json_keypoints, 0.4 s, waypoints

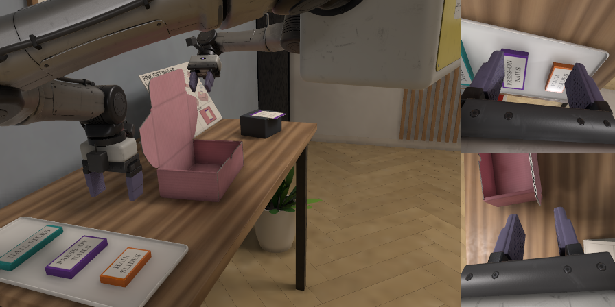R 652 -230 1003, -28 67 -69, 92 38 0, 40. L 437 256 891, 0 -1 -100, -94 -35 0, 79. Base. Camera -195 646 1207, 61 -72 -34, -78 -63 -5
{"right": {"points": [685.0, -310.7, 1085.2, 623.9, -241.9, 1002.5, 679.4, -218.8, 1002.5]}, "left": {"points": [437.4, 256.9, 1010.6, 390.8, 238.5, 890.9, 483.5, 273.5, 890.4]}, "base": [0.0, 0.0, 0.000]}

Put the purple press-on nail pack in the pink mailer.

{"right": {"points": [683.9, -310.0, 1084.5, 622.4, -242.1, 1001.3, 677.9, -218.9, 1001.0]}, "left": {"points": [441.4, 356.6, 986.0, 394.8, 338.5, 866.2, 487.5, 373.3, 865.8]}}
